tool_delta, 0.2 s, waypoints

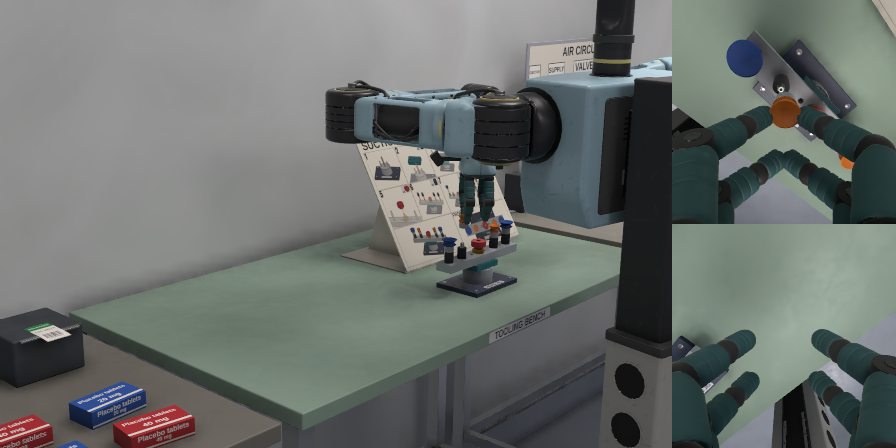R 471 453 1983, 0 100 0, 100 0 3, 40, tips 19 -28 131, 19 28 131, -19 28 131, -19 -28 131. L 273 448 1819, 0 100 0, -2 0 100, 14, tips 19 16 130, 19 -14 130, -19 -6 127, -19 6 127. Base. Camera 602, 0 25 97, 100 0 0

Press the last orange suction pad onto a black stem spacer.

R499499500500500500501t500500500i500500500m500500500r500501500 L502499500500500500487t500489496i500521490m500509495r500490495 B500500500
